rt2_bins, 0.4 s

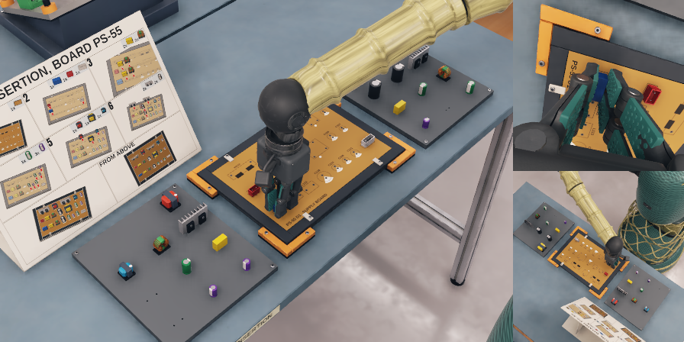R 622 99 45, 0 0 -100, 100 9 0, 12. Camera -68 724 1102, 53 -44 -72, -63 -77 0

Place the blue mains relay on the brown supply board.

0 128 128 126 128 128 128 204
